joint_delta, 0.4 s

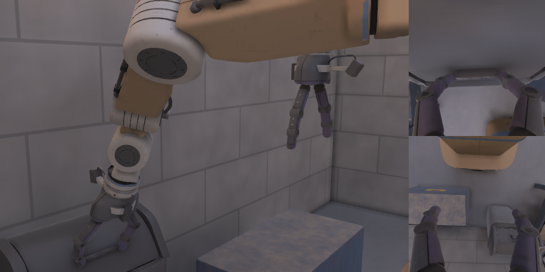R joints 136 -9 -101 97 -70 29 108, 346 -3 673, 0 0 -100, 0 100 0, 126, tips 0 -74 146, 0 74 147. L joints 101 20 -125 61 -39 -3 -135, 628 267 456, 41 -2 -91, -5 -100 0, 73, tips 0 45 146, 0 -45 146. Torso joints 161. Camera 19 696 799, 63 -76 -17, -77 -64 0

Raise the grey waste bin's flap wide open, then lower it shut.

L534524509558475486515552t500531500i500474501
